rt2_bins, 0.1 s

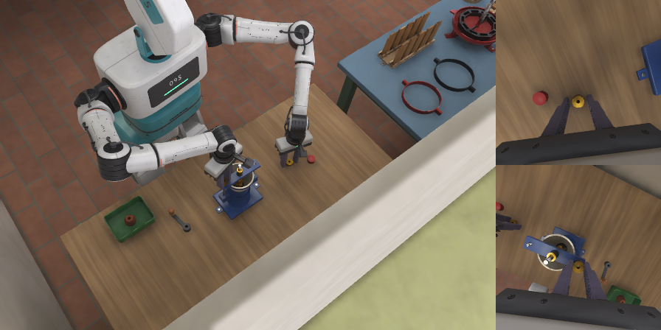R 433 -60 208, 0 0 -100, 13 -99 0, 26. L 472 251 15, 0 0 -100, -37 -93 0, 44. Base. Camera 942 -532 1546, -32 37 -87, 70 71 4

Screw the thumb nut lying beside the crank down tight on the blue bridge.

0 128 128 128 128 128 83 254 128 128 128 128 128 128 168 128 128 128
